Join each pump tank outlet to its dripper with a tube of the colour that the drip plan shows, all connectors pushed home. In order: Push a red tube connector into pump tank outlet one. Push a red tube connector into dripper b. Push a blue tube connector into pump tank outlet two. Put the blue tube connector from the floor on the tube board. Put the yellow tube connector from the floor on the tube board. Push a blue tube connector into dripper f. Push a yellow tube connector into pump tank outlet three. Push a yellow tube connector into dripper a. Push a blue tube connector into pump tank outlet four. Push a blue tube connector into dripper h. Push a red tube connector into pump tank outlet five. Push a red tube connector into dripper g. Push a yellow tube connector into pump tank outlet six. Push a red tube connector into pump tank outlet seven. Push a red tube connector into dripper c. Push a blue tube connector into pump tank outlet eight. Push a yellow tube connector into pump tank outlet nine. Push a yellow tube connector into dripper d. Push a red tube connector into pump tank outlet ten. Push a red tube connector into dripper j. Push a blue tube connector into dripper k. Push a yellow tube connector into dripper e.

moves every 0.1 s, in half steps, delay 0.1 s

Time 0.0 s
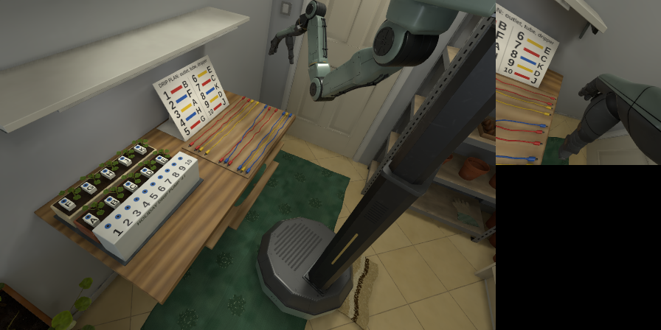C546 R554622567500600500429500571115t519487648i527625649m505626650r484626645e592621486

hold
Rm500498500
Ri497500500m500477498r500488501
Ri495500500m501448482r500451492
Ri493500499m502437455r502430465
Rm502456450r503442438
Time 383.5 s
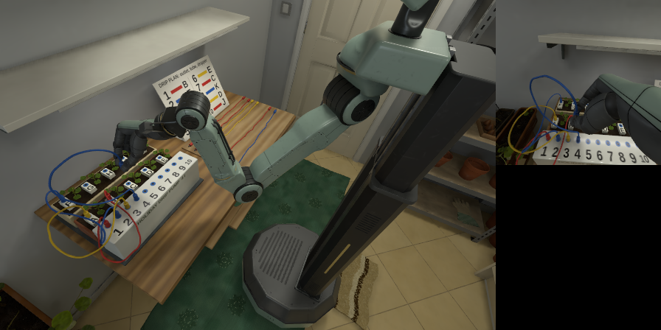C546 R425625364462584462421492561000t520543649i521570650m508554576r487552568e512658382

R474554532500468492500
R471556539498470492500
R473554545499474494500
R473548549499480496500
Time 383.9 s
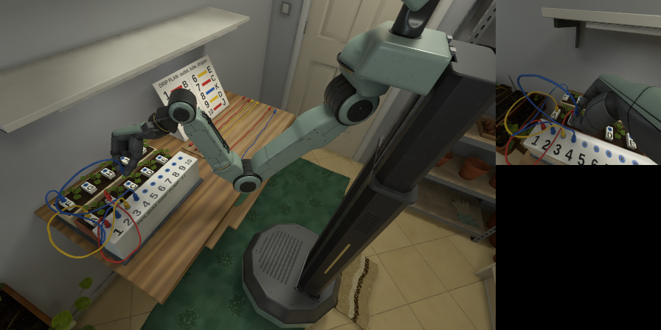C546 R420637370478586455408498540000t520543649i521570650m508554576r487552568e512660394

R474540552500486498500
R474536552500492498500
R477532554
R477528554
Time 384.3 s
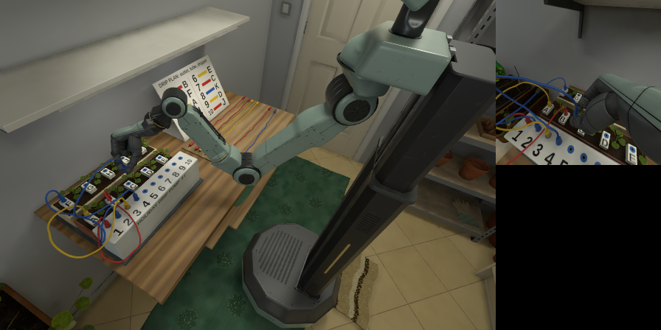C546 R415646382485587453405500531000t520543649i521570650m508554576r487552568e513661402

R477526554500500502500
R479526554
R479526554
R477526556500500500500
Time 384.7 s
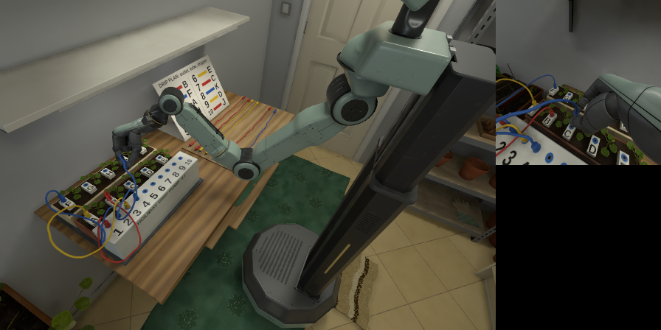C546 R410652394485587453405500531000t520543649i521570650m508554576r487552568e513661408

R477526556
R480524549
R488514529
hold
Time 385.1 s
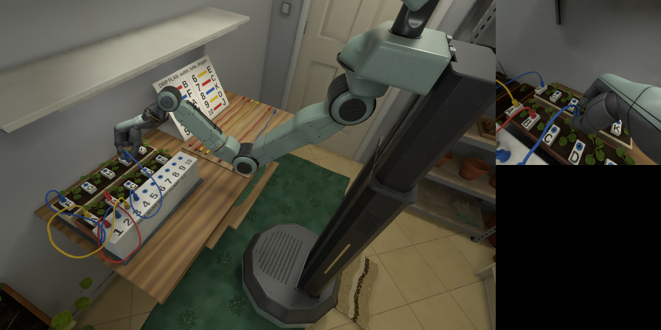C546 R405658405485587452405500530000t520543649i521570650m508554576r487552568e513659413

hold
hold
R500500500
hold
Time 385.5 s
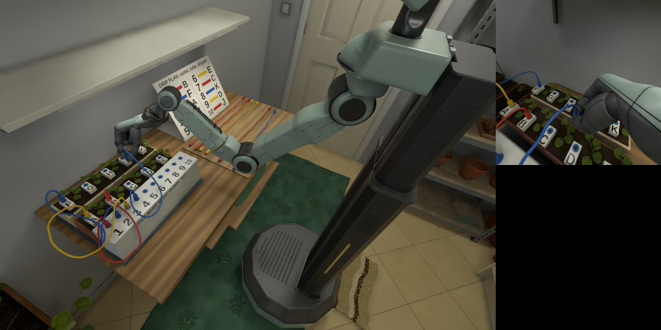C546 R405658405485587453405500531000t520543649i521570650m508554576r487552568e513659413

R488500490
R467498470498500500500
R452496457
R448494456
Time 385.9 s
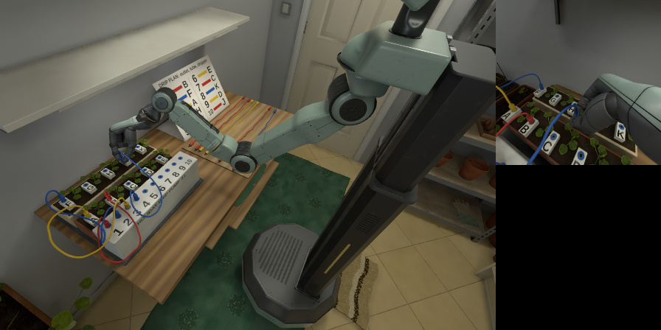C546 R398657400485586452405500530000t520543649i521570650m508554576r487552568e509656410

R448494456498502500500
R448494456
R448496466498500500500
R450498484
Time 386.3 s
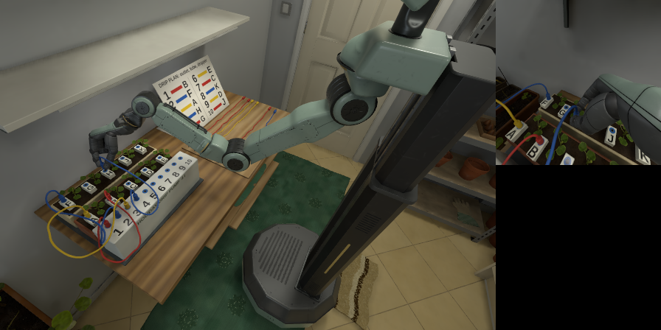C546 R387657391485586451405501530000t520543649i521570650m508554576r487552568e501649406

R457500509
R469502529
R482502532
R494500518
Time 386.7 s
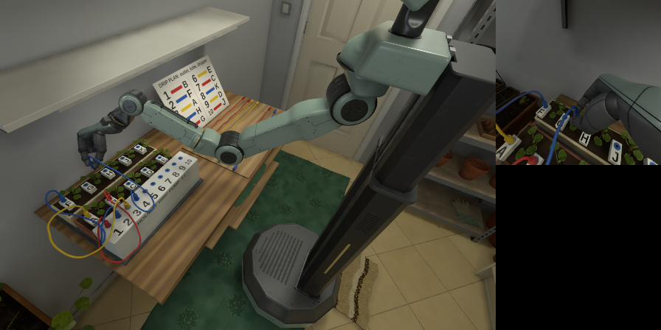C546 R379657395485586450405501530000t520543649i521570650m508554576r487552568e497643408

R498500502
hold
hold
R502502502500516500500
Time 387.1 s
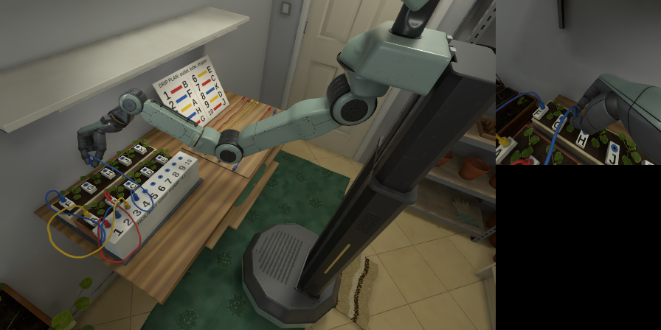C546 R379657395485586451405501530000t520543649i521570650m508554576r487552568e497643409

R505504503500532500500
R504506501500538500500
R505506503500538500500
R505506505500536500500
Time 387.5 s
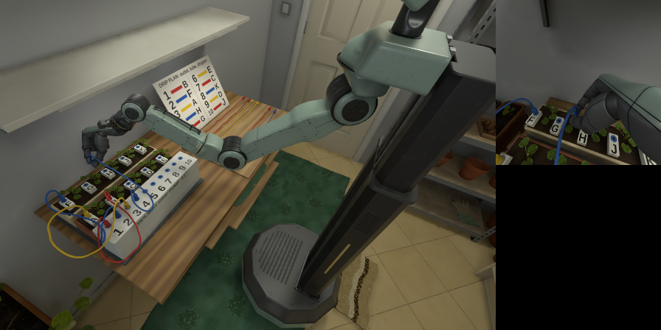C546 R380658396472585456416501554000t520543649i521570650m508554576r487552568e500648403

R506508507500536500500
R506506507500536500500
R508506509502536500500
R512508516502536500500
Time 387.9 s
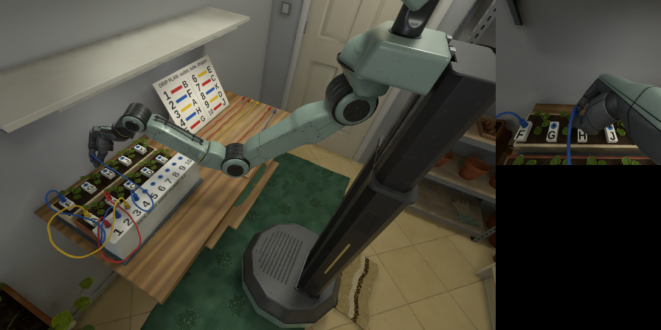C546 R381660398461585465434501575000t520543649i521570650m508554576r487552568e503651398

R513510524500534500500
R510506516500520500500
hold
hold
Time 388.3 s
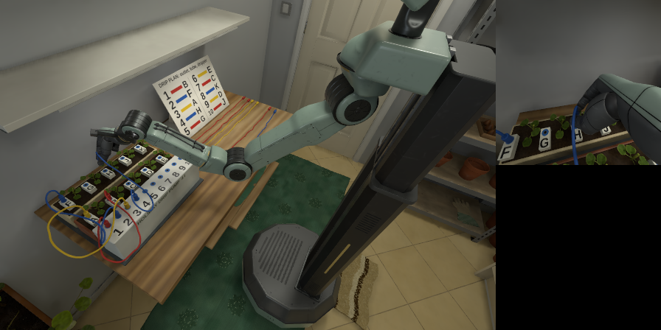C546 R382661402456585472447501585000t520543649i521570650m508554576r487552568e504652396

hold
R498502500500486498500
R496504503500472498500
R497504505500466500500
R496504503500466500500
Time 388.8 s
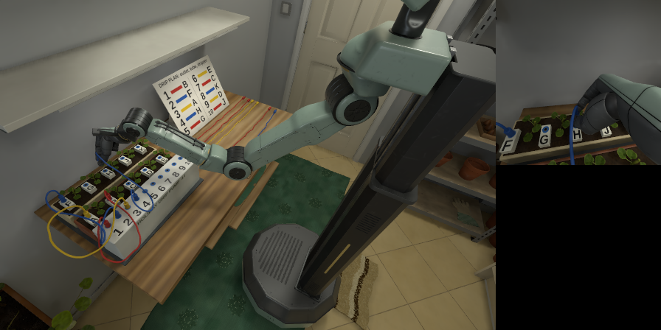C546 R382662402461586466436501577000t520543649i521570650m508554576r487552568e504652400

R496504503498466498500
R496506503498468498500
R496514503498470500500t503515495i502487496
R496520503500474500500
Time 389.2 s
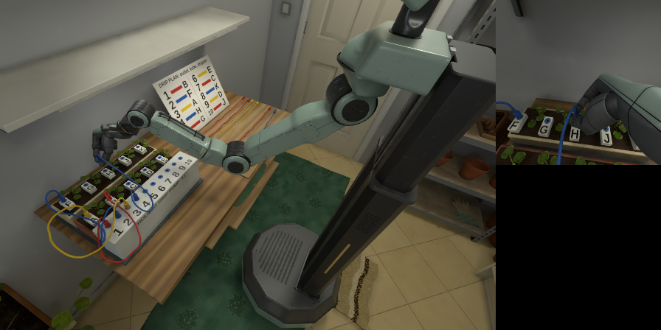C546 R381663402471586457419502558000t520543649i521570650m508554576r487552568e503651406

R498518502500484498500
R500512502
R502506500
hold
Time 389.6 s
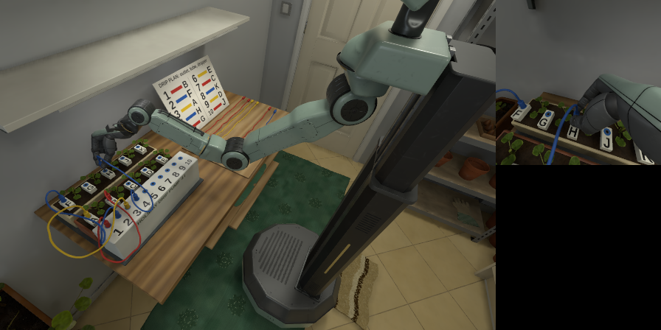C546 R381667402477586454413503550000t520543648i521570650m508554576r487552568e503651407

hold
hold
R500506500
R500512502
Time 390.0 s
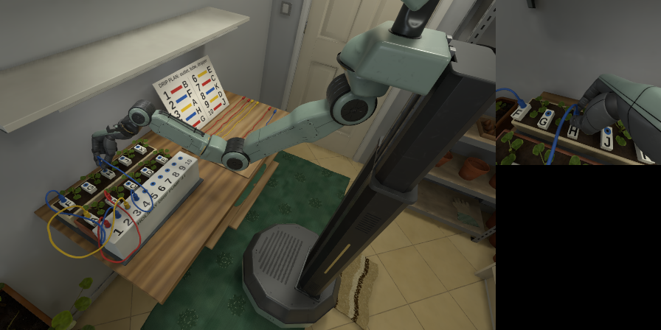C546 R382667402477586454413503550000t520543648i521570650m508554576r487552568e503651407

R500510502
hold
hold
R502502500t502516494i503484494
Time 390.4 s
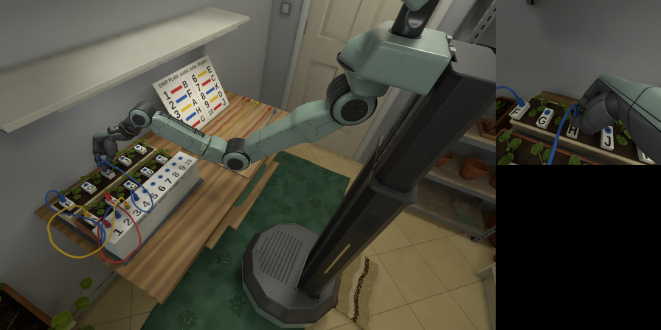C546 R382668402476586454413503550000t520543648i521570650m508554576r487552568e503651407

R502506500t502518493i503482493
R500506500i503481493
R500508500t503519494
hold
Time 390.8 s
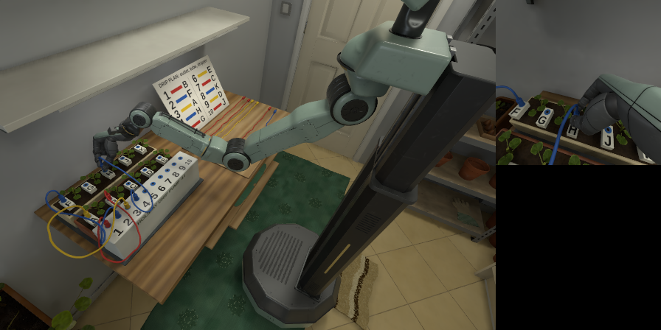C546 R382669402476586454413503550000t520543648i521570650m508554576r487552568e503651407

R502510500
hold
hold
R500512498t502523491i504477491r500499500
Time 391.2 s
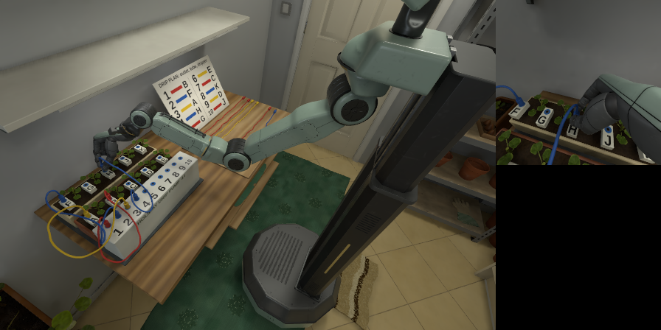C546 R382669402476586454413502550000t521543648i521570650m508554576r487552568e504652407

R502516498502500500500t504536483i507465482m500500501r500499501
R504522497t505543478i509459477
R502532498501500496500r499500500
R504546499501500494500t505542478i509458476m500500499
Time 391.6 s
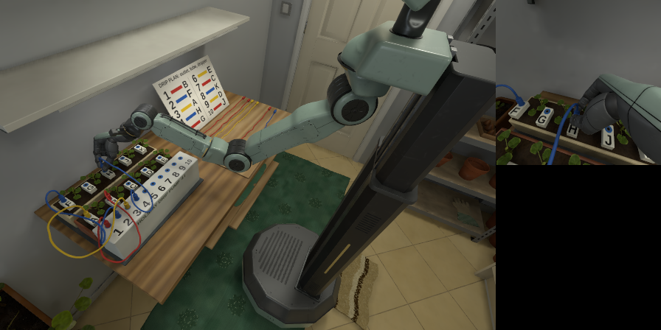C546 R382670402475586455413502550000t521545648i522570650m508554577r486551568e504652407

R506556499500500492500
R504556499
R502550498
R502524498501500496500
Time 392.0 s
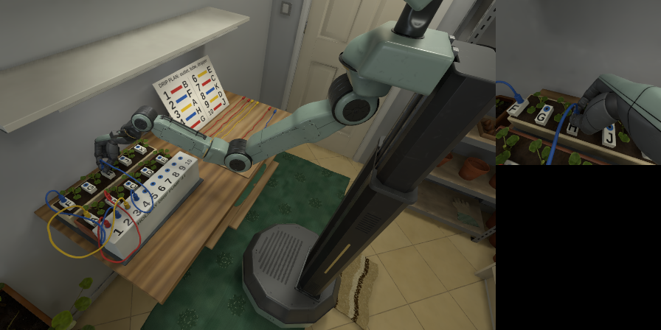C546 R382672402476586455413502550000t522545648i522570650m508554576r486551568e504652407

R500506498502500500500
R498504498
hold
hold
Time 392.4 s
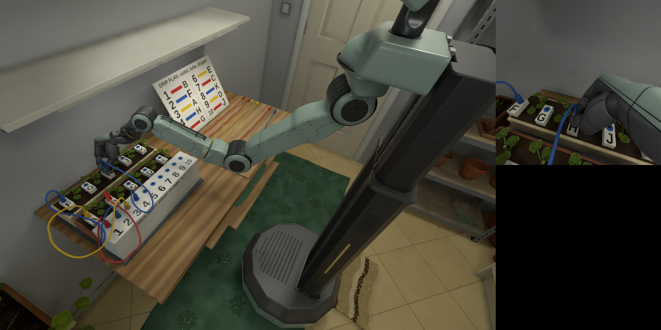C546 R382672402476586455413501550000t521545648i521570650m508554576r486551568e505653407

hold
R498500500t504537482i508463481
R498496500500500500500t503534484i507466483
R498494500t503531486i506469485
Rt503529488i506471487
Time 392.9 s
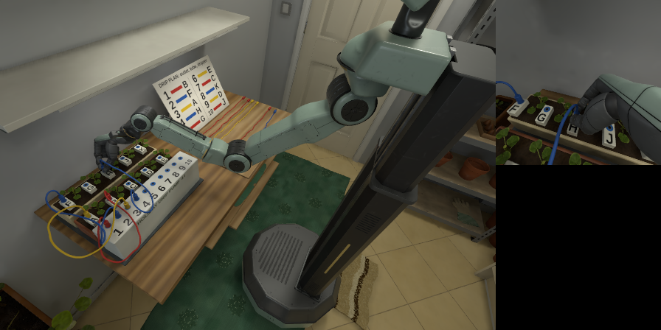C546 R382671402476586455413502550000t521544648i521570650m508554576r486551568e505653407

Rt503528489i505472488
Rt503527489i505473488
R500496500t502521492i504480492
R500498500t500507498i500493498
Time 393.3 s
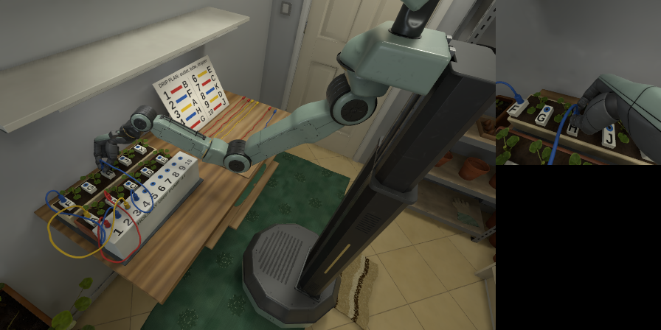C546 R382671402476586455414502550000t521544648i523570650m508554576r486551568e505653407

R500500498t500499500i499500500
Rt500499500i499501500
Rt500499500
R500502500i500500499
Rt500497499i499502499
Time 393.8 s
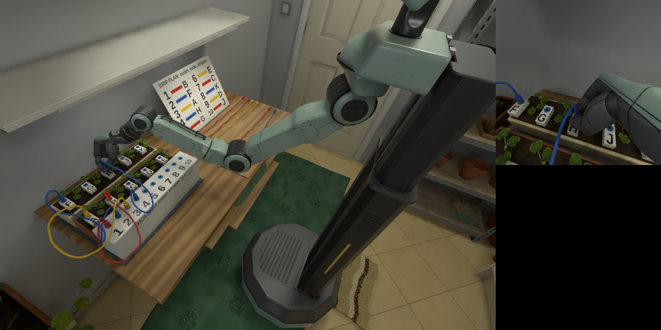C546 R382671402476586455413501550003t520541649i521572650m508554576r486551568e505653407

Rt500493499i499506499m500500502r500499504
Rt499494500i499506500m500499508r501499506
Rt499497501i499503501m500499506r501499506
R503496504i500500501m500497506r500499506
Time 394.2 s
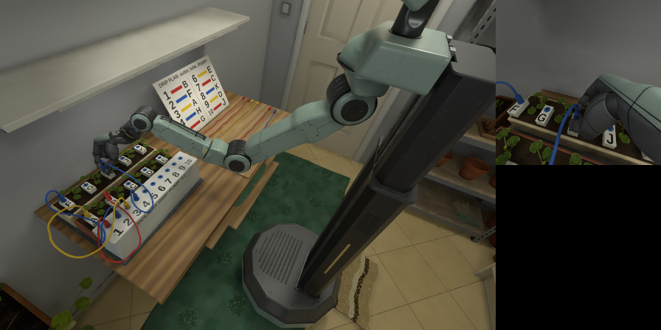C546 R382672402476586455413501550011t520535648i520578650m508553582r487550574e505653407

R513480524m500498505r500498505
R527458541t500502500i500497500m499500507r500499505
R539438541t500506500i501494500
R550428526500502500500i501493500r500500501
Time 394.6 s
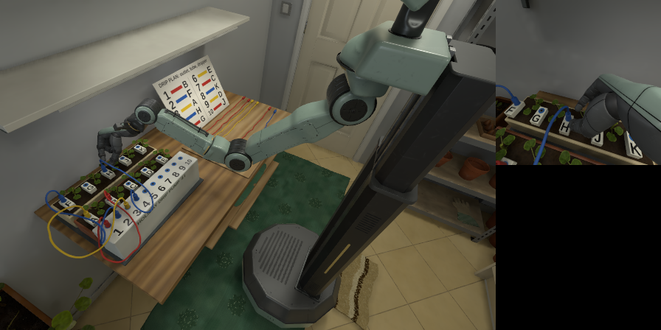C546 R387663409475586455414501550007t520538649i521575651m508552589r486549580e506654410

R567442496500504500500t500505500i501493500m500501501
R582464470502506500500t500505500i501493500
R591480454502508498500t500505500i501493500
R592486450502508498500t500505500i501493500
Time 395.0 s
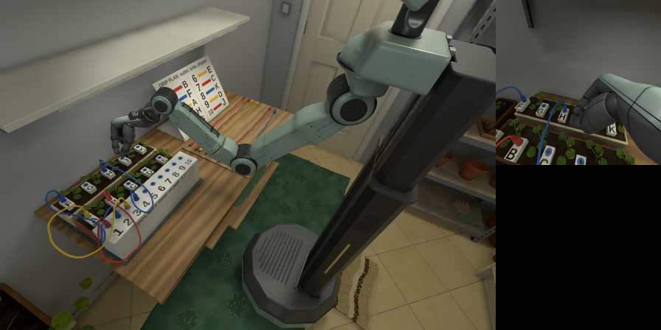C546 R404654404472586458416500555000t520544649i522566651m508552590r486548580e514661407

R583498450500506498500t500505500
R574510445500504498500t500502499i500497499
R562524444t500508498i501493498m500500499r500500499
R552534446500500498500t500505499i500497499m500500497r500500497
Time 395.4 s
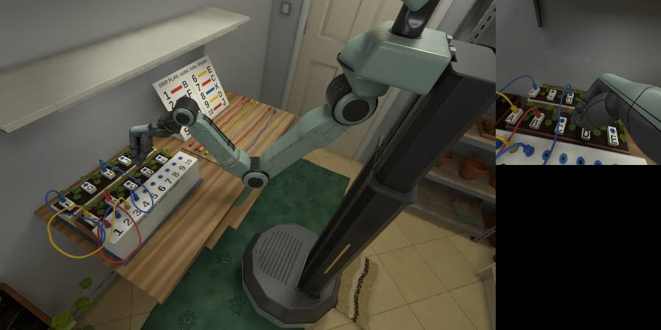C546 R420655393470586460419500558000t520546649i523561650m508553590r486548579e525669400

R544540448500500498500t500505499i500497499m500500496r500500497
R539540451t500504499i500499500
R526526468t500503499i501500500m500500499
R510510488i500499500m500500501r500500501
